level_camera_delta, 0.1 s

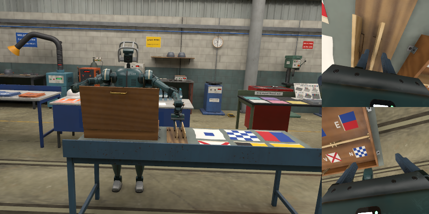R -616 433 2135, -1 100 1, -100 -1 0, 110. L 157 582 1964, 0 100 0, -100 0 1, 36. Base. Camera 663, 1 20 98, 100 -3 0

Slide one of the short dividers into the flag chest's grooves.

R500500500500500500500 L499522500
